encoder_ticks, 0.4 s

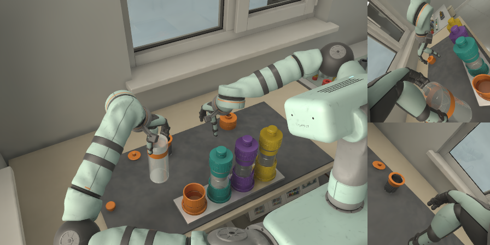R joints 124 38 -102 96 -123 75 -109, 547 5 163, 0 0 -100, 100 -2 0, 72, tips 13 -3 105, 18 82 105, 3 82 105. L joints 69 75 -25 110 133 -98 24, 469 218 252, 1 1 -100, -52 85 0, 53, tips 13 -1 105, 18 -67 106, 4 -66 105. Torso joints 219. Base. Camera -157 447 886, 68 -34 -65, -46 -89 -3
3459,2477,884,3146,645,2906,806,72,13,-3,105,18,82,105,3,82,105,2828,2898,1760,3299,3564,932,2325,53,13,-1,105,18,-67,106,4,-66,105,219,0,0,2048

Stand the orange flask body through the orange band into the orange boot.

3387,2585,858,3147,631,2790,717,72,13,-3,105,18,82,106,3,82,105,2847,2916,1750,3486,3531,996,2488,38,13,-11,105,18,-62,105,3,-62,104,220,0,0,2048
